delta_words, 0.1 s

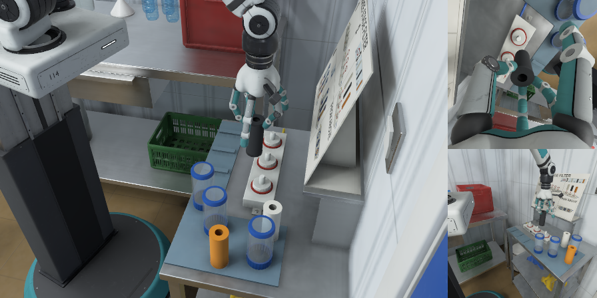R 74 577 790, 0 100 0, -80 0 60, 34, tips 0 -29 146, 90 -29 145, 15 20 147, -13 18 146, -89 -29 145. Base. Camera 807, 0 65 76, 100 1 0

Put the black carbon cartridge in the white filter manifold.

R right 30 down 8 away 38 ccw 5 close 15t500512495i499501500m497488495r502493497l500500500 B500500500
